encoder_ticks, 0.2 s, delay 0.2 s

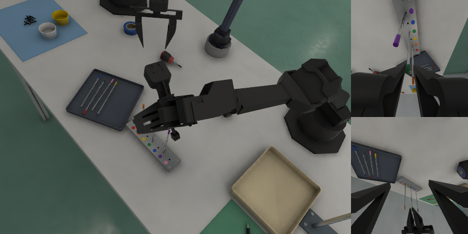R joints 62 3 104 -15 43 27, 311 -78 168, 40 37 -84, -68 74 0, 66. L joints 30 45 38 30 91 -80, 501 94 155, -18 -47 -86, 93 -37 1, 13. Camera 785 295 713, -48 -25 -84, -63 77 14
2751,2078,3231,1878,2540,2359,66,2394,2564,2480,2386,3083,1142,13

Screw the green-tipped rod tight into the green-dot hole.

2751,2078,3231,1878,2540,2359,66,2436,2378,2793,2283,2760,1537,13
